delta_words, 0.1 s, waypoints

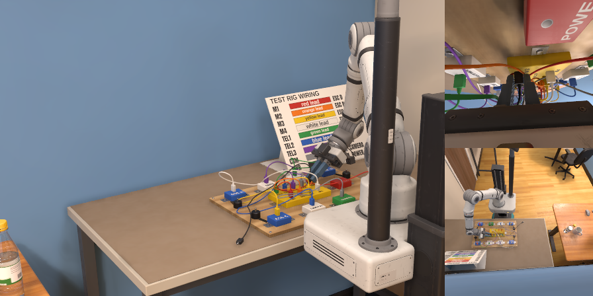R 273 700 1911, -64 65 -41, 53 -1 -85, 14. Base. Camera 1576, -1 29 96, 100 3 0

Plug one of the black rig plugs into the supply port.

R up 1 tipleft 1 open 9 B500500500
